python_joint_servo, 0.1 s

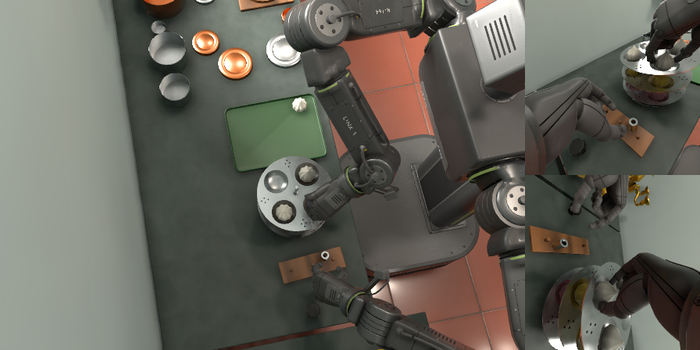R joints 113 -3 -111 119 58 -78 83, 389 95 137, 27 -32 -91, 77 64 0, 18, tips 12 17 104, 13 60 105, 6 36 58, -8 34 51, -18 34 46. L joints 95 89 -112 128 103 -33 12, 388 232 101, -20 -47 -86, -92 39 0, 17, tips 13 -19 105, 13 -60 105, 5 -37 62, -8 -34 55, -18 -33 50. Torso joints 672. Base. Camera 561 362 1402, -5 -27 -96, -98 20 0
right.servo_j([1.971, -0.057, -1.933, 2.076, 1.015, -1.363, 1.450])
right.gripper.move(0.018)
right.move_thumb(0.012, 0.017, 0.104)
right.move_index(0.013, 0.060, 0.105)
right.move_middle(0.006, 0.036, 0.058)
right.move_ring(-0.008, 0.034, 0.051)
right.move_little(-0.018, 0.034, 0.046)
left.servo_j([1.652, 1.560, -1.958, 2.226, 1.792, -0.580, 0.217])
left.gripper.move(0.017)
left.move_thumb(0.013, -0.019, 0.105)
left.move_index(0.013, -0.060, 0.105)
left.move_middle(0.005, -0.037, 0.062)
left.move_ring(-0.008, -0.034, 0.055)
left.move_little(-0.018, -0.033, 0.050)
torso.move(0.672)
base.move(0.000, 0.000, 0.000)

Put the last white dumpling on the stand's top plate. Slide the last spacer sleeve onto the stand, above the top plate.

right.gripper.move(0.020)
right.move_thumb(0.012, 0.016, 0.104)
right.move_index(0.013, 0.062, 0.105)
right.move_ring(-0.009, 0.034, 0.052)
left.servo_j([1.581, 1.495, -1.996, 2.177, 1.934, -0.532, -0.025])
left.move_thumb(0.013, -0.018, 0.105)
left.move_index(0.012, -0.060, 0.105)
left.move_ring(-0.009, -0.034, 0.055)
